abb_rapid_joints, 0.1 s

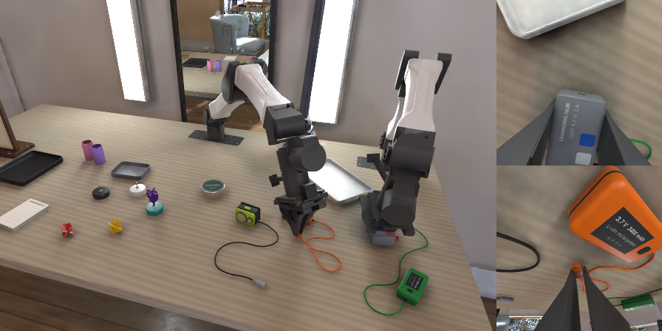R joints 43 55 50 46 88 -5, 476 89 21, 33 36 -87, -74 67 -1, 10. L joints 3 32 89 71 85 17, 367 259 26, -21 -7 -97, -25 97 -2, 52. Camera 1085 175 560, -81 -28 -52, -33 94 1
T_ROB_R: MoveAbsJ [42.7,54.5,49.9,46.1,87.6,-4.8], vmax, fine, tool0;
T_ROB_R: g_MoveTo 10.4;
T_ROB_L: MoveAbsJ [2.8,32.1,88.8,71.2,85.3,16.8], vmax, fine, tool0;
T_ROB_L: g_MoveTo 51.5;

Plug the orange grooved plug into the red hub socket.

T_ROB_R: MoveAbsJ [42.2,53.0,49.4,46.6,87.0,-3.6], vmax, fine, tool0;
T_ROB_R: g_MoveTo 0.4;
T_ROB_L: MoveAbsJ [2.8,27.1,91.1,70.6,85.3,14.5], vmax, fine, tool0;
T_ROB_L: g_MoveTo 41.5;
